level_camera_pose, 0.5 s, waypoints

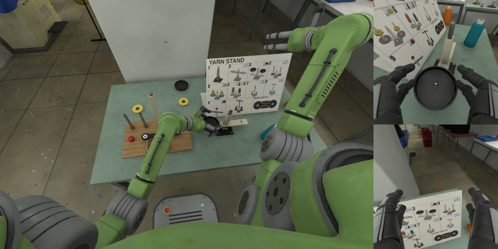R 392 307 572, 7 53 84, 100 0 -9, 126, tips 18 -74 147, 18 74 147, -18 74 147, -18 -74 147. L 122 584 384, 75 53 39, 46 0 -89, 84, tips 18 50 147, 18 -50 146, -18 -50 146, -18 50 147. Base. Camera 666, 0 85 53, 100 0 0
R598577393507553584600500491126t500500500i500500500m500500500r500500500 L531646346575553539546500411084t500500500i500500500m500500500r500500500 B500500500

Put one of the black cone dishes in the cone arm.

L531646346575553539546500411115t500515500i500484500m500515505r500486505
